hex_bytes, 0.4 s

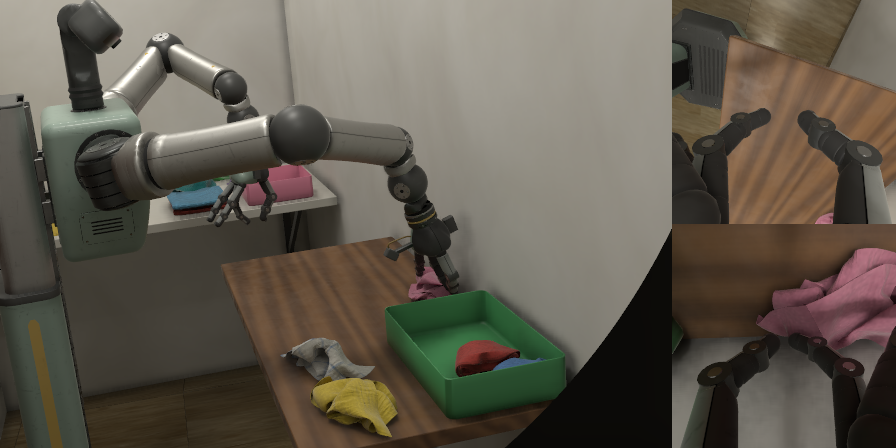R 167 641 1728, 30 95 9, -29 0 96, 7, tips 0 -13 145, 23 100 131, 0 12 147, -23 102 129. L -249 569 2121, -1 100 0, 89 1 46, 25, tips 0 22 145, 23 -102 129, 0 -20 146, -23 -100 131. Base. Camera 686, -3 27 96, 100 9 0

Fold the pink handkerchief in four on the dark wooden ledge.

83E8038FA800800800D028007C18008007EE8128008307FF800800800800800800800800800CE8800800800800800800800800800800800800800800800
